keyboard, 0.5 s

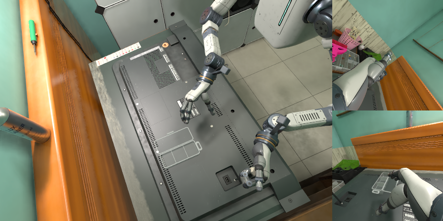R 26 738 301, 11 66 -75, -91 -23 -33, 96, tips 15 -12 123, 21 106 124, 4 106 125, -13 107 122, -28 104 102. L 102 614 57, -95 -2 -31, -31 0 95, 0, tips 66 -95 79, 22 -46 71, 5 -44 71, -12 -44 72, -29 -48 75. Camera 917, -13 90 41, 99 15 0

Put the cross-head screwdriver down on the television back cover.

L> d3 f1 s28 q28 l1 index 0 3 -4 middle 0 3 -4 ring 0 4 -3 little 0 1 -1
